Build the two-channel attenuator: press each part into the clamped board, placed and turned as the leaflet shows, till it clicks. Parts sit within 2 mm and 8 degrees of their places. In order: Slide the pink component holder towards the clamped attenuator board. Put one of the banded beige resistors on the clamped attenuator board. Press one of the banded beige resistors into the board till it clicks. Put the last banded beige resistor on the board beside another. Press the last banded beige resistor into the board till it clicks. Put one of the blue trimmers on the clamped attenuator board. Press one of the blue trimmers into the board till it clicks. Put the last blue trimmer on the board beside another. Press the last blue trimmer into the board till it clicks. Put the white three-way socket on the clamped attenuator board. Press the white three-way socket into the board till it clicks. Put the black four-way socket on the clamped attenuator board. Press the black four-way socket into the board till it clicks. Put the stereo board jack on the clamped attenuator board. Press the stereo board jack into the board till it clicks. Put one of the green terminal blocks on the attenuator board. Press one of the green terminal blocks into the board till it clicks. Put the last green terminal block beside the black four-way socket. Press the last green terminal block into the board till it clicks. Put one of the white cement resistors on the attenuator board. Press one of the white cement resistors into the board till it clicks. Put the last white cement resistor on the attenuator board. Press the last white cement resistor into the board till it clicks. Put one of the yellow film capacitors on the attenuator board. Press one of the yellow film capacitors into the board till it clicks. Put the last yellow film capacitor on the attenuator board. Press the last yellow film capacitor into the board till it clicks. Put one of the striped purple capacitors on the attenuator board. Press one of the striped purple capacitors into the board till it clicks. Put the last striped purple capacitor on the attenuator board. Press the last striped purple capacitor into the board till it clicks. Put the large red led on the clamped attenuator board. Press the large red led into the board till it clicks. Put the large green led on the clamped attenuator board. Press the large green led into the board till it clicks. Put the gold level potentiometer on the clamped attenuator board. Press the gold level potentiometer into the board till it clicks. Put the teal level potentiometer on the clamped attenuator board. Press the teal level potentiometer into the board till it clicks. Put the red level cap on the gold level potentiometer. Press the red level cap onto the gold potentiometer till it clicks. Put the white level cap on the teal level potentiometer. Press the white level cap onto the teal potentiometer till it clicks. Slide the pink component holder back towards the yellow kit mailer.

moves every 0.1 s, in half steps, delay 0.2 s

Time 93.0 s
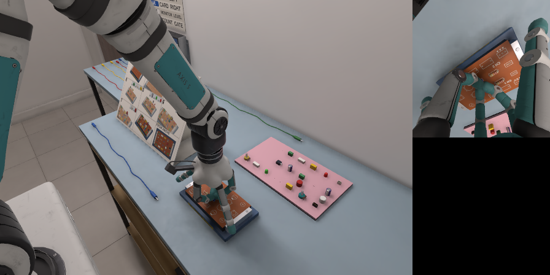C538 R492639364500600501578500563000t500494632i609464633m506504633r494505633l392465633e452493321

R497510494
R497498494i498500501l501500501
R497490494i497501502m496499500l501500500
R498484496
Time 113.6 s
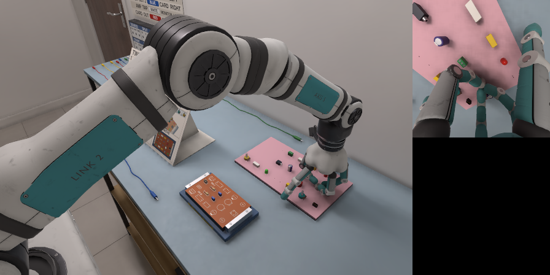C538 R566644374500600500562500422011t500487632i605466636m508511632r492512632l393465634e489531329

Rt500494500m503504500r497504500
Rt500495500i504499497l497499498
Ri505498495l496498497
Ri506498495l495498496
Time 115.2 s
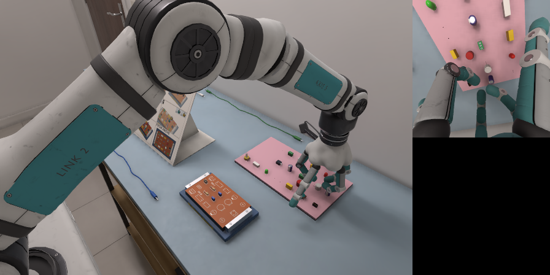C538 R563636368500600500589500455018t500483632i611464631m510514632r490514632l387463629e486522325

R494498487500440500500i501500499
R494498487500440500500i500501500m499500500l499499499
R494498487500438500500i501500499m500500501l496499497
R495498485500438500500t500501500i499500501m500499500l497499497
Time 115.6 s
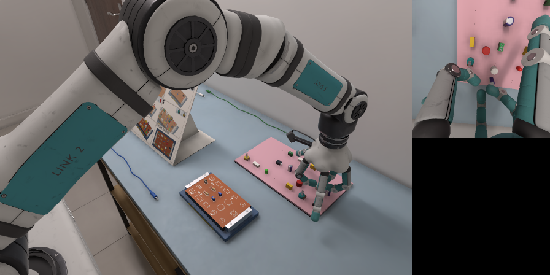C538 R562636366500600500600500500017t500484632i612464630m510514632r491513632l391464633e485520324

R495500485500440500500i497501502l499500499
R493502484500442500500r500499500
R491504481500448500500i501500499r500500501l497499497
R489508480500458500500i501499499m499499500r500499500l497499498
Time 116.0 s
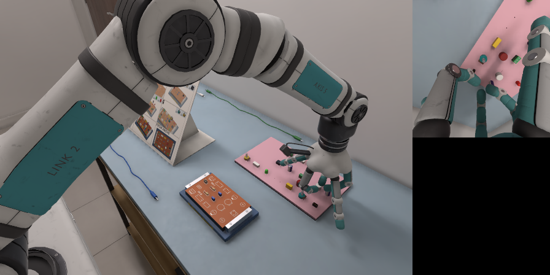C538 R561636363500600500589500545016t500485632i609465632m510513632r491513632l391465633e485519322

R491514483500478500500t500501500i500500501l498499498
R495516488500494500500t500500501i502499498r501499500l497499497
R497510494
R498502496
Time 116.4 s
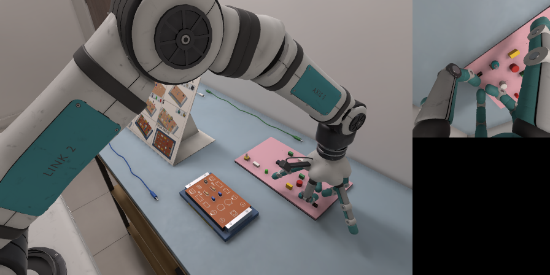C538 R559639359500600500579500562014t500485632i610464631m509512632r491512632l389464631e485518321

hold
hold
R499508497
R498518496
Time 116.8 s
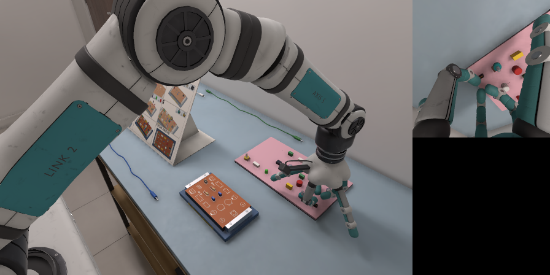C538 R559639359500600500579500562014t500485633i613463629m509512632r491512633l388463629e485518321

R498522499
R498520499
R498514499
R499508497
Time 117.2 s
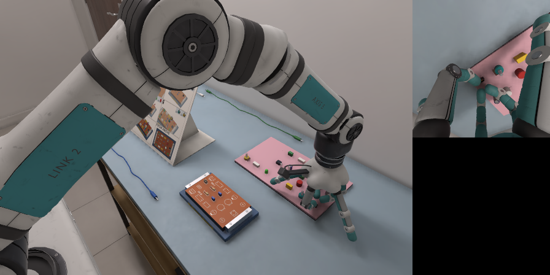C538 R559644359500600500579500562014t500485633i613463629m509512632r491512633l388463629e486520322

hold
hold
R498498499t500502499m499499500r501499500
Rt500506499m497496500r503496500
hold
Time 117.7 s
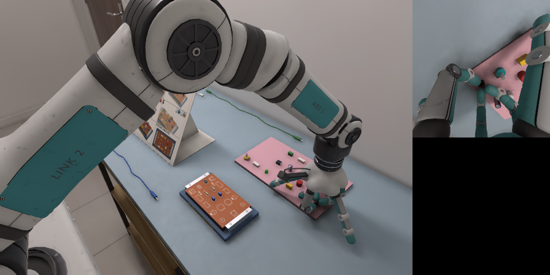C538 R559646359500600500579500562014t500485633i613463629m509512632r491512633l388463629e486521322

Rt500505500m497496500r503496500
Rt500505500m497496500r503496499
Rt500505500m496496500r504495500
Rt500501499i500500501m499499498r502499498
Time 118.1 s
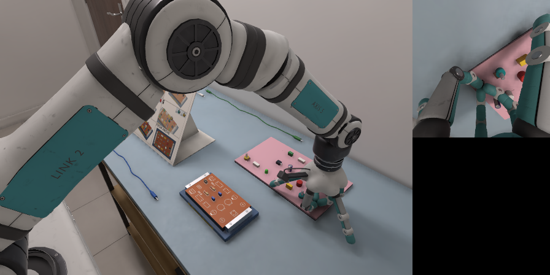C538 R559645359500600500579500562004t500491633i613463629m507508633r493508634l388463629e486521322

Ri497501503m498499497l503501502
Ri495502504l504501504
Ri497501503m498499498l504501504
Rr502498498l503501503
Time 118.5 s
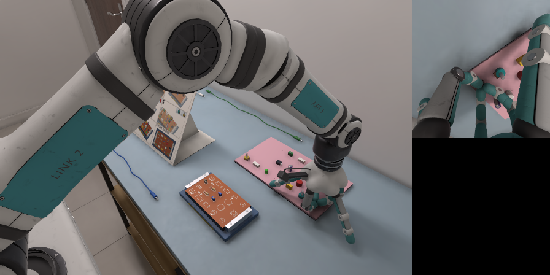C538 R559646359500600500579500562004t500491633i609464632m507508633r493508634l390464631e486521322

R498496499i502499498l501501501
R498482499
R497468498
R490460501i499501501l501500500
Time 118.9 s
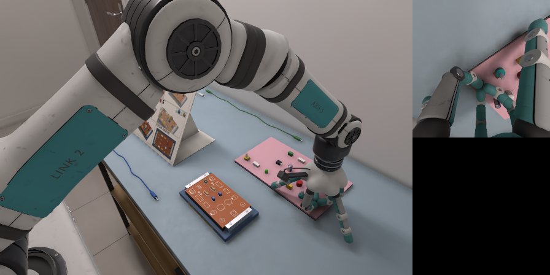C538 R559644359500600500579500562004t500491633i609464633m507508633r493508633l392465633e486520322

R480460502i498501502
R469464505l502500501
R461470507i499500501
R447476511i501500499
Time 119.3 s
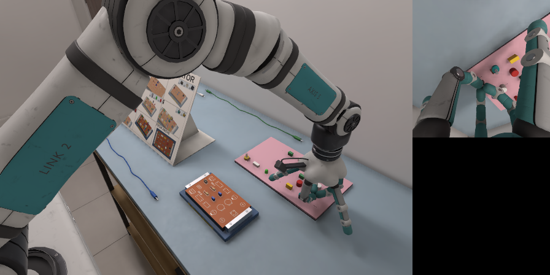C538 R555636360500600500579500562004t500491633i608465634m507508633r493508633l393465634e481514321

R435480513
R424486515
R415492517i502499498
R403496519
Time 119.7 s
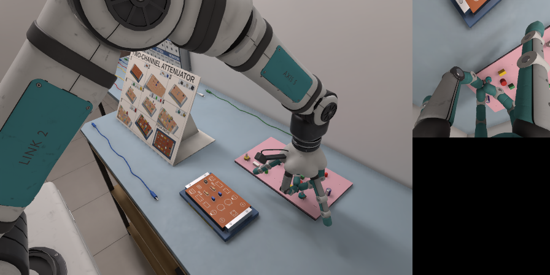C538 R541632363501600500579500562004t500491633i606466635m507508633r493508633l394465634e473506321

R389498523
R378498526501498503500
R374498525
R376500525
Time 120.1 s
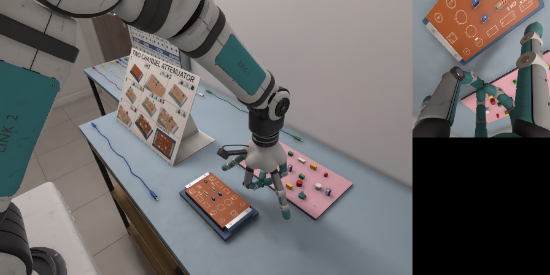C538 R517632368500600500578500562004t500491633i606466636m507508633r493508633l394465634e461498322

R385502523
R400504520
R418508517
R440516511
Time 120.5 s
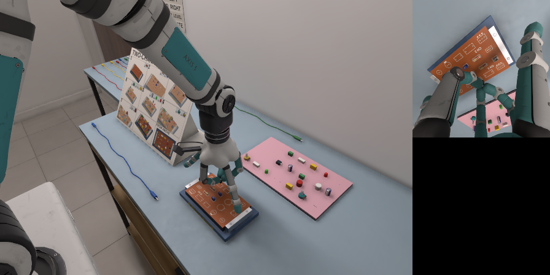C538 R492632374500600500578500562004t500491633i606466636m507508633r493508633l394465634e449493322

R461520507
R480520502
R494518499
R499510497
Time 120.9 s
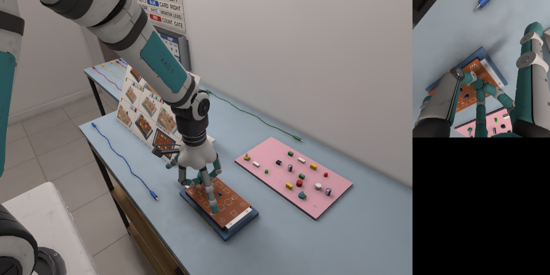C538 R482637376500600500578500562004t500491633i606466636m507508633r493508633l394465634e447493325

hold
hold
hold
R501500498500498500500
hold
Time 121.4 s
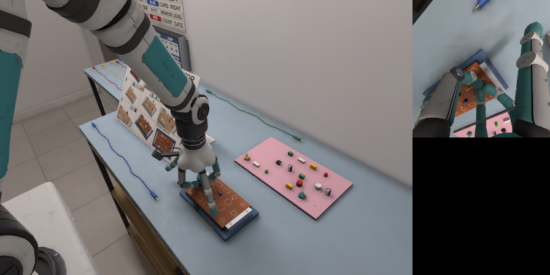C538 R482638376499600500578501562004t500491633i606466636m507508633r493508633l394465634e447494326

R501502498
R499502497
R499502497
R499504497
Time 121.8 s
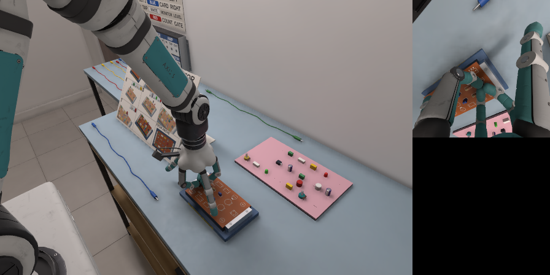C538 R482639376499600500578501563004t500491633i606466636m507508633r493508633l394465634e448494327

hold
hold
R499498497
R499494497
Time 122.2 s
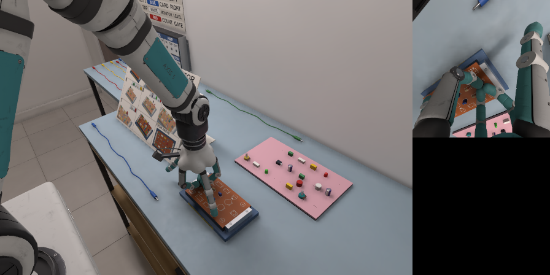C538 R482639376499600500578501563004t500491632i606466636m507508633r493508633l394465634e448494327

hold
hold
hold
R499498497499500502500
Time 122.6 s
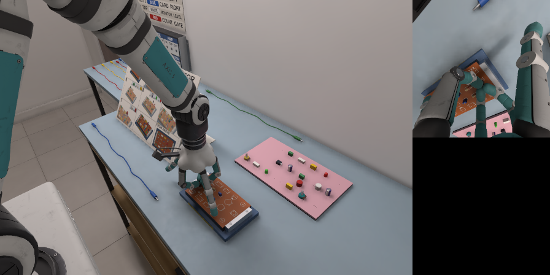C538 R482639376499600500578501563004t500491633i606466636m507508633r493508633l394465634e447494326

R498500496
R498500496499500502500
hold
R501500498
R501502498
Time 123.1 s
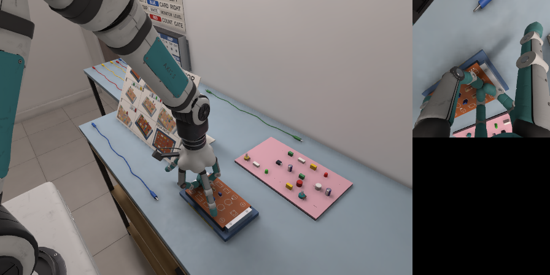C538 R482639376498600499578502563004t500491633i606466636m507508633r493508633l394465634e448494327

R499502497
R499502497
hold
hold
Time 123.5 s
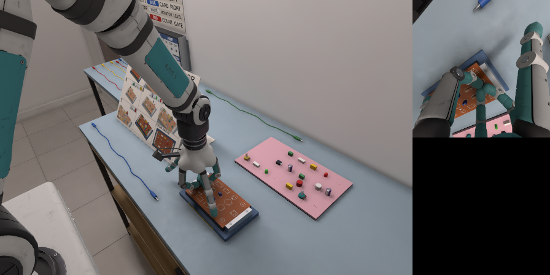C538 R482639376498600499578502563004t500491633i606466636m507508633r493508633l394465634e448495327

hold
Ri502499499m499499499r501499499
Rt500500499i501500500m500499500r500499500
Rt500499500m500501500r500501500
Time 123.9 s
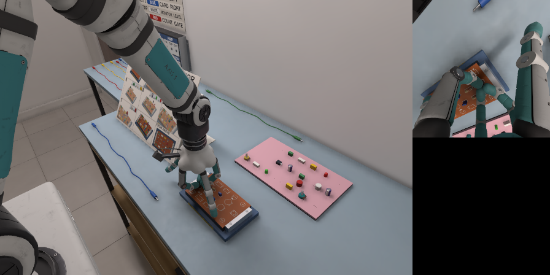C538 R482640376498600499578502563004t500491633i606466636m507508633r493508633l394465634e448495327

Rm501501500r499501500
Rt500498500i499500501m501502500r499502500
Rt500496501i503499497m502503500r499503500l497499498
Rt500496500i505498495m501502499r499502499l495499496
